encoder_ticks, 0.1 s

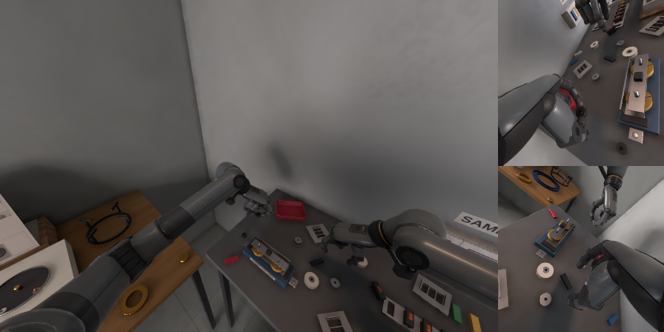R joints 18 86 -28 134 84 -47 -9, 461 -200 125, 1 0 -100, 52 85 0, 33, tips 17 12 123, 27 80 125, 6 44 74, -13 40 66. L joints 40 34 -32 97 70 -77 -29, 585 57 104, -1 -1 -100, -25 97 -1, 8, tips 17 -28 108, 25 -61 109, 6 -44 68, -13 -42 61. Torso joints 694. Base. Camera 139 16 620, 83 15 -54, 18 -98 0
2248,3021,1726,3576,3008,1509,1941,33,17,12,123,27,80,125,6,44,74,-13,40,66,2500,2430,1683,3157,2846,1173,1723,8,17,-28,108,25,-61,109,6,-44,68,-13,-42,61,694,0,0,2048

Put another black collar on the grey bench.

2247,3021,1727,3576,3010,1509,1938,33,17,12,123,26,80,125,6,44,74,-13,40,67,2535,2411,1679,3026,2884,1187,1598,0,18,-33,106,25,-57,107,6,-44,67,-13,-42,59,694,0,0,2048
